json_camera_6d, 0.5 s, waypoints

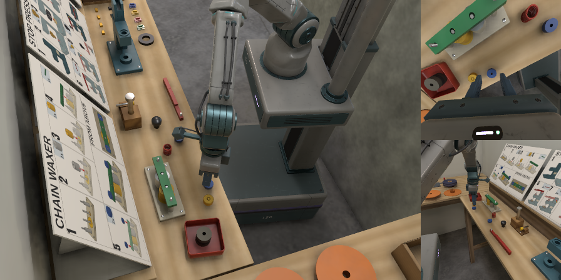R -7 90 1105, -11 60 79, 12 -78 61, 41. Camera 996, 10 -60 -79
{"arm": {"position": [-0.007, 0.090, 1.105], "rotation": [-0.987, -0.163, -0.010, 0.123, -0.780, 0.613], "gripper": 0.041}}

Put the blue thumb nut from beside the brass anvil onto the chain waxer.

{"arm": {"position": [-0.006, 0.119, 1.146], "rotation": [-0.995, -0.049, -0.092, -0.017, -0.797, 0.604], "gripper": 0.041}}
